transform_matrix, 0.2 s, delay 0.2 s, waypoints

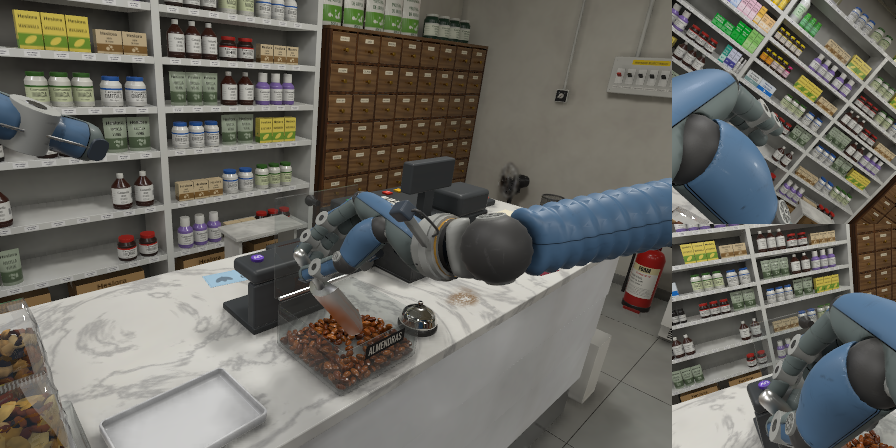R 804 -296 211, 63 41 -66, 73 -61 33, 14, tips 26 54 198, 41 95 199, 11 93 199, -19 69 90. L 714 101 480, 45 -86 -25, -89 -41 -20, 154, tips 26 17 196, 37 -167 199, 7 -168 200, -22 -169 194. Camera 282 133 523, 69 -63 -34, -66 -75 7
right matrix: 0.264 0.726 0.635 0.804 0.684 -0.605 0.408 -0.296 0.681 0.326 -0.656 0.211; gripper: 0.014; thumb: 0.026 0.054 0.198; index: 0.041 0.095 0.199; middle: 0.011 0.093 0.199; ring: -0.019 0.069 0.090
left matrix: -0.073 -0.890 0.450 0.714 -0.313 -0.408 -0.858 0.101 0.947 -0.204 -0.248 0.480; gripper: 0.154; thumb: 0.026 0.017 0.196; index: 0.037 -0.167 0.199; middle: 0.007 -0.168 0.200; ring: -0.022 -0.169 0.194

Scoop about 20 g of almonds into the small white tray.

right matrix: 0.269 0.728 0.630 0.804 0.695 -0.600 0.396 -0.296 0.667 0.331 -0.668 0.231; gripper: 0.000; thumb: 0.028 0.081 0.189; index: 0.039 0.080 0.195; middle: 0.010 0.082 0.195
left matrix: -0.074 -0.890 0.450 0.715 -0.312 -0.408 -0.858 0.101 0.947 -0.204 -0.247 0.480
